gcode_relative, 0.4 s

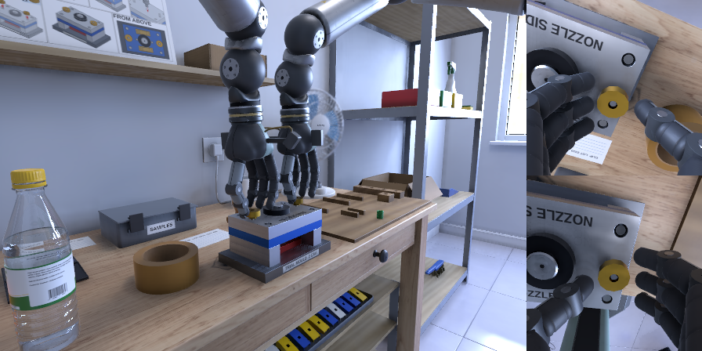R 510 -10 882, 1 -5 -100, 25 -97 5, 36, tips 0 -28 145, 23 26 147, 0 27 147, -23 25 146. L 511 122 882, 1 -7 -100, -25 97 -7, 35, tips 0 27 145, 23 -25 146, 0 -26 147, -23 -25 146. Base. Camera 116 492 1017, 69 -70 -15, -71 -70 -2

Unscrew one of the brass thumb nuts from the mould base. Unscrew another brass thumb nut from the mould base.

T1 G91 G1 X0.4 Y0.9 Z-0.9 A-0.4 B-0.1 C-49.7 S35.7
T2 G91 G1 X0.3 Y-1.2 Z0.3 A0.5 B-0.7 C-50.2 S35.5
